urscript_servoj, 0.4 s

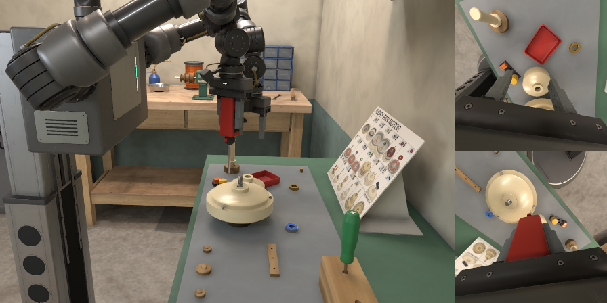R joints 123 -9 -102 104 -65 28 145, 390 66 279, 0 0 -100, -87 49 0, 42. L joints 115 36 -117 124 -69 10 57, 444 252 198, 0 0 -100, 89 -46 0, 66. Torso joints 751. Base. Camera 463 -956 539, -7 95 -32, 100 8 2
servoj([2.1466, -0.1619, -1.7825, 1.8121, -1.1285, 0.4808, 2.5349]) # right
rq_move(158) # right
servoj([2.0123, 0.6317, -2.0505, 2.1722, -1.2058, 0.1762, 1.0035]) # left
rq_move(102) # left
set_torso([0.751])
set_base([0.000, 0.000, 0.0000])

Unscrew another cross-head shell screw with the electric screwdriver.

servoj([2.1386, -0.0793, -1.9176, 1.6629, -1.1279, 0.5298, 2.2762]) # right
rq_move(186) # right
servoj([2.0121, 0.6329, -2.0504, 2.1778, -1.2054, 0.1729, 1.0077]) # left
